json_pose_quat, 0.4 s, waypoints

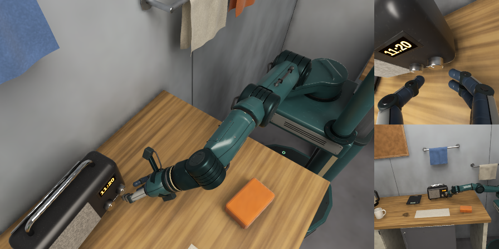R 297 673 67, 66 43 -61, 10 -86 -50, 35, tips 0 -25 122, 10 24 123, -10 24 123. Camera 9 811 714, 38 -48 -79, -80 -60 -1
{"arm": {"position": [0.297, 0.673, 0.067], "rotation": [0.259, -0.897, 0.044, -0.354], "gripper": 0.035, "thumb": [0.000, -0.025, 0.122], "index": [0.010, 0.024, 0.123], "middle": [-0.010, 0.024, 0.123]}}

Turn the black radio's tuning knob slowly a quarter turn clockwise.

{"arm": {"position": [0.318, 0.683, 0.057], "rotation": [0.260, -0.897, 0.044, -0.355], "index": [0.010, 0.025, 0.123], "middle": [-0.010, 0.025, 0.123]}}
